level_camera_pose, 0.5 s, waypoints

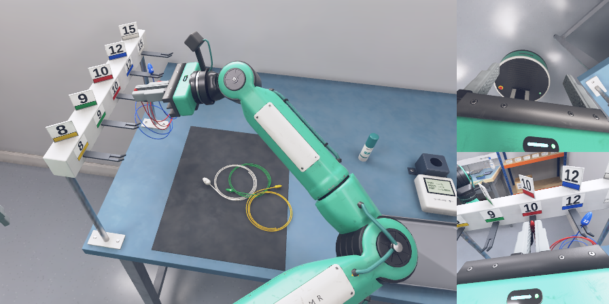R -168 439 525, -95 26 15, 15 0 99, 8. L -497 612 301, 0 100 0, 88 0 47, 110. Camera 733, 2 76 65, 100 -2 0
R458610381405526515515500599008 L376653325500600500588500547110

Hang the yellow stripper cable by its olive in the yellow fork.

R458610381405526515515500599029
